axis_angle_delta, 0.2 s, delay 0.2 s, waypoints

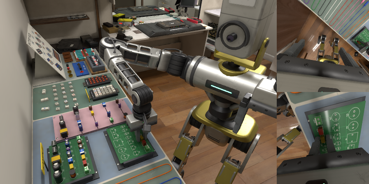R 316 -194 28, 0 0 -100, 91 -41 0, 21. L 361 180 327, 0 0 -100, 0 -100 0, 110. Base. Camera 742 162 639, -62 -54 -57, -66 75 0

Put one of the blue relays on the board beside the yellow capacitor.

right position: 0.0 0.0 1.0; rotation: 0.04 0.69 -0.72 0.6; gripper: 1.9
left position: 0.0 0.0 0.0
base: -0.1 0.0 0.0
